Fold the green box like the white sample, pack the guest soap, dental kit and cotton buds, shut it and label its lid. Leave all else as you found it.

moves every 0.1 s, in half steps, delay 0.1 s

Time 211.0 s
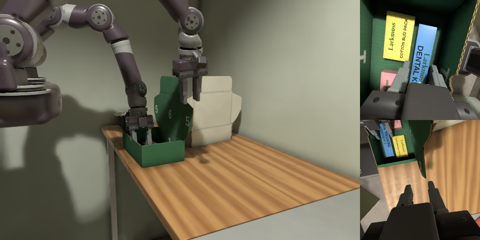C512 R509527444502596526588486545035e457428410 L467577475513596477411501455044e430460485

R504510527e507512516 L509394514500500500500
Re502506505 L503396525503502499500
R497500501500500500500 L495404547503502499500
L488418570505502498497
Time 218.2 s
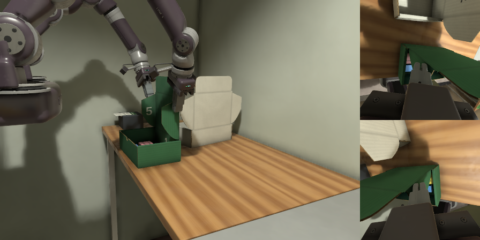C512 R498536457490590543543543421002e461433415 L471534509529590466540457419004e413434505

R458512486504502495500 L466510476501502496500
R446518479506502496500 L454518469500500494500
R445526481505500498500 L452526469500500494500
R449536482503500497500 L454534469501500496500
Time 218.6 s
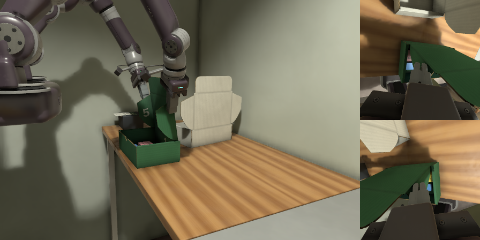C512 R492537454494589545544543421002e458430413 L466535507532589468539457418003e410431503

R453544484503500497500 L456542470501500498500
R458550488503500499500 L461550472499500497500
R463554490503498499500 L466554476500500496500
R469556492503498497500e517532507 L472556478500502496500e507532503
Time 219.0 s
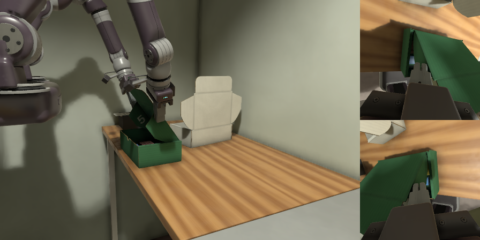C512 R483545450497588547544543421002e456431411 L456543502536588470538457418003e406432502

R473558492504500495500e519536507 L476558480501502496500e512534507
R478560496503500497500 L481560484501500496500
R482558495503500497500 L483558489500500496500
R495538485 L484536502500500496500
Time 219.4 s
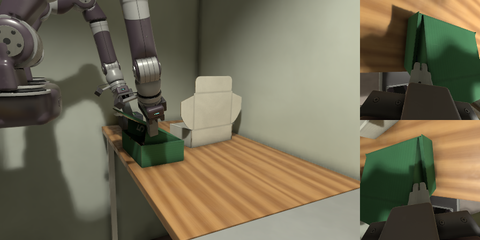C512 R478556447500588548545543422002e460439412 L451554499539588472537457418003e407440503

R508510475499496497516 L488514519501502498500
R520466469492480488500 L512500537503508503500
R531426471483462476515 L535496548504514506500
R535408477477452472500 L549494551505518508500
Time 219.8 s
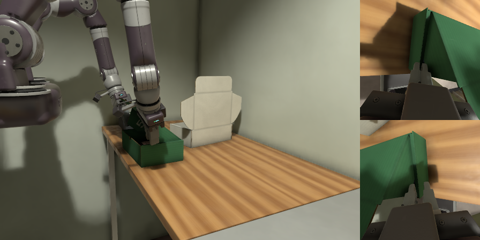C512 R480557443502588547552540424019e460439409 L451558503539588472535458416004e408443506

R536404486475450471516 L553494551506518507504
R534406507476446474500 L555494547506518507500
R532408528475444475514 L556496543506520507500
R529412546474446479500 L562502533505522508500
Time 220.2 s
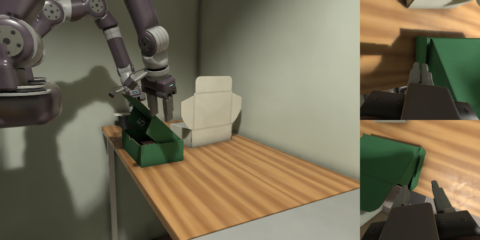C512 R487537441506594534582515445050e449423408 L462556514530591471526463411006e416445512

R527418558473448481513 L566508523505522510500
R517430567475446482500 L568512513505522510500
R504444572477444482507 L568514503503522510500
R484468575481448484500 L564518490503522510500
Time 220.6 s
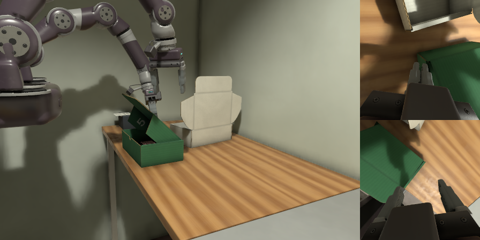C512 R493519453509598518598494481077e441419413 L476557519518594470513467406006e425453513

R468488578484452487505 L558522477502518507500
R460502575487456489500 L544526457501512503500
R457508573487458489505 L527526446
R453510572487458489500 L513516462
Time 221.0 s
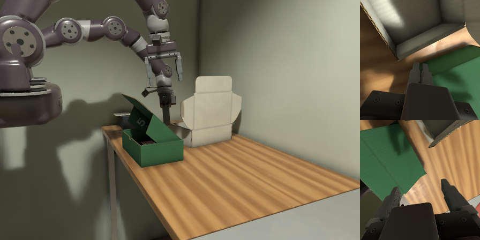C512 R488515469514599509597484518089e438420422 L488562515508595469503469405006e434466509

R457508567488460491500 L502506484
R473506543493474495500
L498500499500500500500
hold
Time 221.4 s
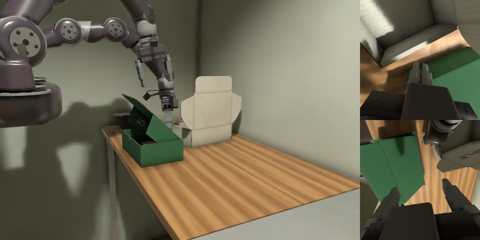C512 R480517482519598505587481545094e435423431 L489564510508595469502469405006e435467507

hold
hold
hold
R484514492 L500504494
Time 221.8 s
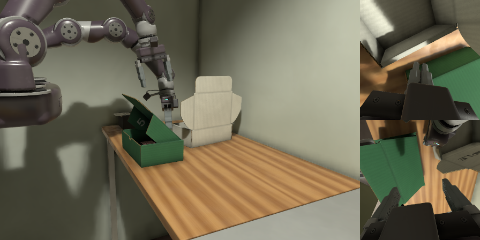C512 R480517482519598506587481545094e435423431 L490563510508595469502469405006e435466507

R468526483 L503506486
R460530480500502500500 L502506484
R460532480 L500504483
R456546476501500498500 L500504483
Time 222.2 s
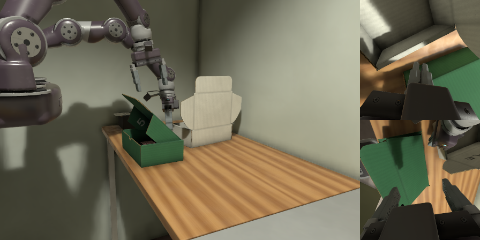C512 R475521480519598505587481544094e433422430 L490564508508595469502469405006e436467506

R446562473500500494500 L503504482
R446570473500502494500 L503504482
R450574474500500494500 L500502483
R459576478500500494500 L500502483
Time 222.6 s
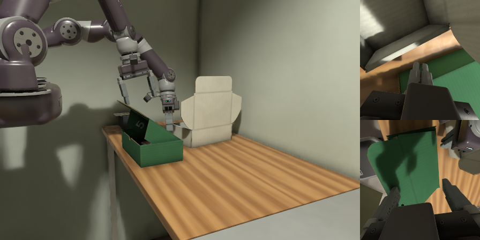C512 R465532475522597506587478544094e430423432 L491565504508595470502469405006e436467504

R464578482500500494500 L502500484
R473582487501502492500 L502500484
R480580490501502492500 L499500485
R488552493 L500502489
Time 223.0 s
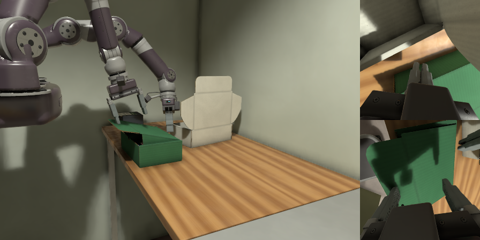C512 R457549471527596505586473544094e429431440 L491565501508595470502469405006e437466502

hold
hold
hold
R500502500
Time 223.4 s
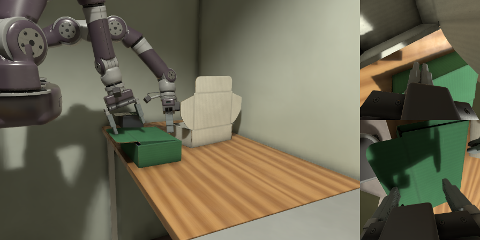C512 R456555470529596506586472543094e428436442 L491565500508595469502469405006e437466501

hold
R499512502 L489500496500502500500
R499528504 L476500491
R500538504501500496500 L474502490
R503536503501502492500e498534516 L483502493
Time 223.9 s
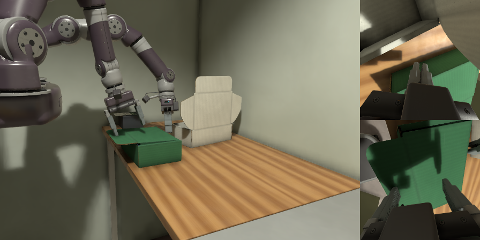C512 R456558471529596505586472543094e429439443 L489565499508595469502469405006e436464501

R509528505502502490500
R514522508502502488500
R518516509504500489500
R518508509504500489500 L495504496
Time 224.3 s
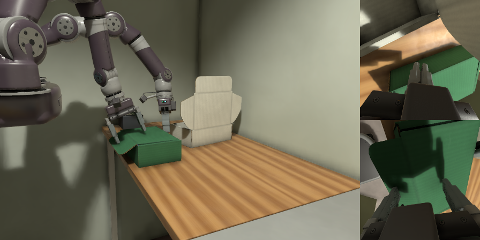C512 R457564471534594506584467542094e428445445 L488565498509595470502469405006e436463501

R518498509504500489500
R517488511504500491500
R513476510505502493494
R507468505503502497500
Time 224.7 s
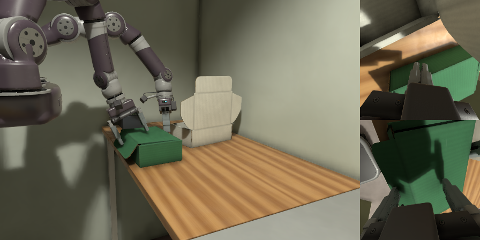C512 R460564473539592507582462542094e428446445 L488565499509595470502470405006e436463501

R507462505499500502493
R511458504496500509500
R516462508495502513494
R520470510497500514500
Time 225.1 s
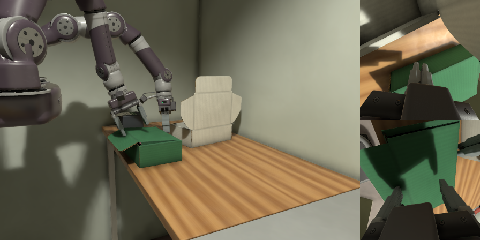C512 R461556473535593507583465543082e429439443 L488565498509595470502469405006e436463500

R524478511499498513500
R525490512502498511500
R520498510501500509500
hold
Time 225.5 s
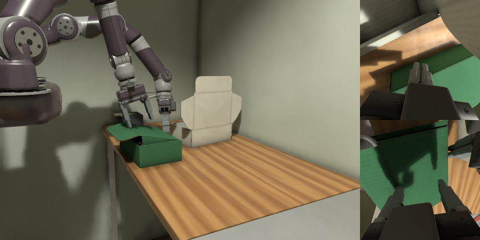C512 R465552476526596506586474544076e435435443 L487565498508595469502469405006e436463500

R502500501
hold
hold
R464494477500500494518 L500500496500498500500
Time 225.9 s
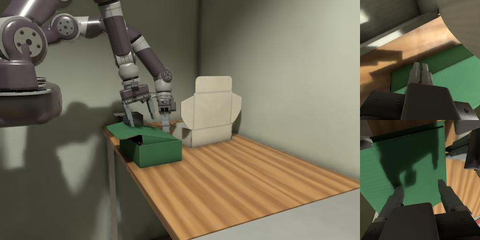C512 R467552476524597505587476543076e436435443 L487565498508595469502469405006e436463500

R429488455500498489500 L498500493500494500500
R412488444501498487500
R419500449503498486500 L497500497
R452530469503500486500
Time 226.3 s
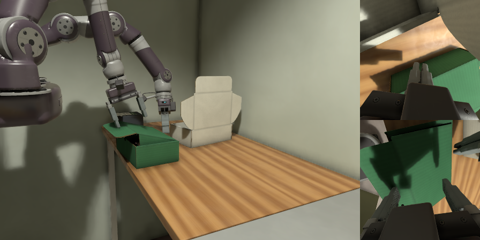C512 R455549469530595506585470544094e427431439 L487565497508595469504469405006e436462500

R488554491506500485500
R518534509504500489500
R534498517502500494500
R538478519501500496500
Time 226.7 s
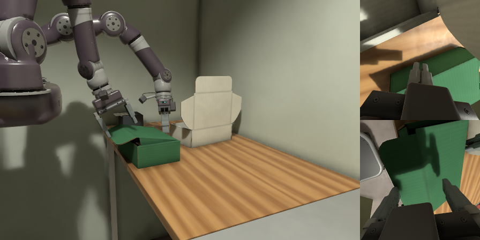C512 R451556466540591509581460543094e421438437 L487565497509595469504469405006e436462500

R534480517501500496500
R532502517501500496500
R530522516
R532518517499500502500
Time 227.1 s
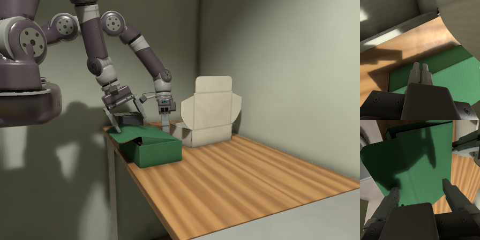C512 R459553470541591510580459543094e425437438 L487565497509595470504469405006e436462500

R532504517498500506492
R527500515495500513500
R520502510493498519487
R510498506496498522500
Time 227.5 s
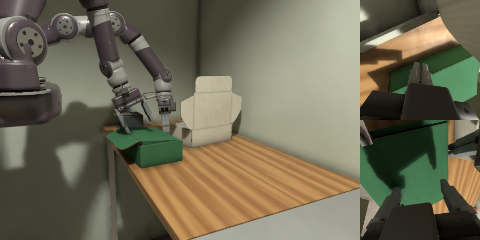C512 R465555474536593507582464544086e431438442 L487565497509595470504469405006e436462500

R504492501498498523500
hold
R498498499500498504500
hold
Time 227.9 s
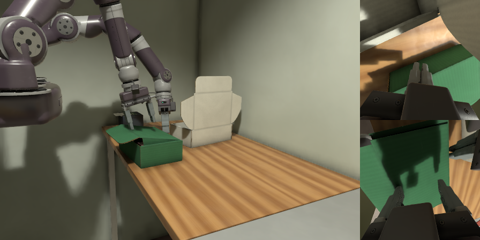C512 R467554475522597505586478546076e437435444 L487565497509595469504469405006e436462500

hold
R465500480500500500518
R429498457501498503500
R411498446501496503500
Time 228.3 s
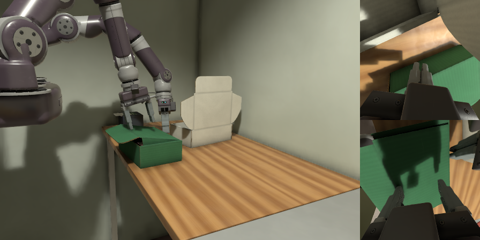C512 R464553473522597506586478546078e436434443 L487565497508595469504469405006e436462500

R415502448500496500500
R441516464500498494500
R469530481501500487500
R494534498501502486500
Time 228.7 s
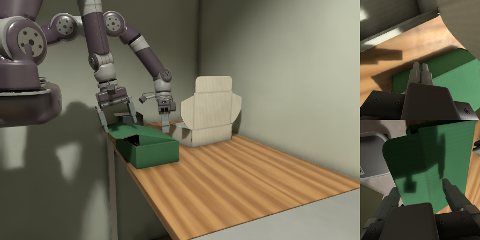C512 R448554464523597507584476548094e426433437 L487565497508595469504469405006e436462500

R509530505502502490500
R509520505500500494500
hold
R500502500500500500500
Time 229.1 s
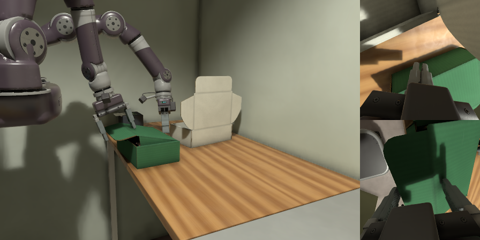C512 R449559464531595507583469547094e422440437 L487565497509595469504469405006e436462500

hold
R500502500
R512502507499502502500
R525500514499502504500
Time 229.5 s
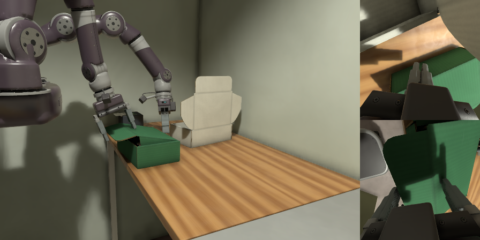C512 R449559464531595507583469547094e423440437 L487565497509595469504469405006e436462500

R527494515500502500500
R523484513503502493500
R523476513506502485500
R527474515508500479500
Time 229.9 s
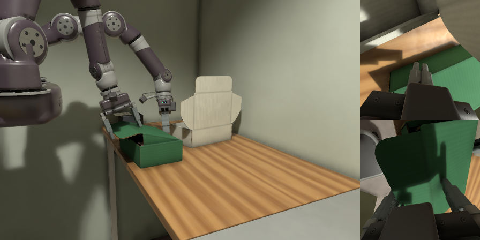C512 R454558467532595507583469546094e426439438 L488565497509595470504469405006e436462500

R530480518507500483500
R531488519505500491500
R534494522
R535496520499500502494
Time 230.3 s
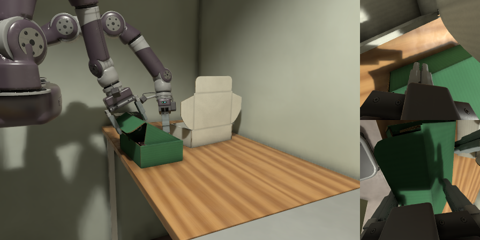C512 R460554470541591510580459544094e425439436 L488565498509595470504469405006e436462500

R530500518496502505500
R525506514495502509500
hold
R505502504499500502500
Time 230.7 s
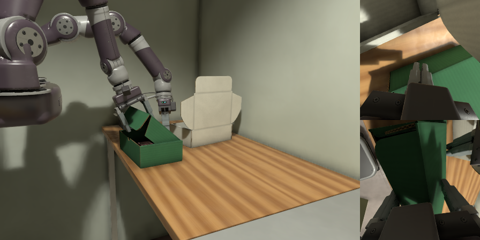C512 R466553474537593508582464545088e430438440 L488565497509595470504469405006e436462500

hold
hold
R500502500
R500502500499500502492
